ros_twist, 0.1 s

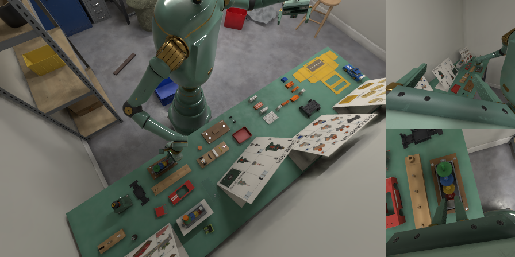R 183 -569 55, -19 -40 -90, -90 45 -1, 19. L 438 248 520, 17 -98 -7, -93 -14 -34, 110. Base. Camera 398 -698 1092, -17 34 -93, 87 49 2

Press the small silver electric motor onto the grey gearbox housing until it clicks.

right_twist: {linear: {x: -0.006, y: 0.000, z: 0.051}, angular: {x: 0.00, y: 0.00, z: 0.00}}
right_gripper: {position: 0.009}
left_twist: {linear: {x: 0.000, y: 0.000, z: 0.000}, angular: {x: 0.00, y: 0.00, z: 0.00}}
left_gripper: {position: 0.110}
cmd_vel: {linear: {x: 0.000, y: 0.000}, angular: {z: 0.00}}
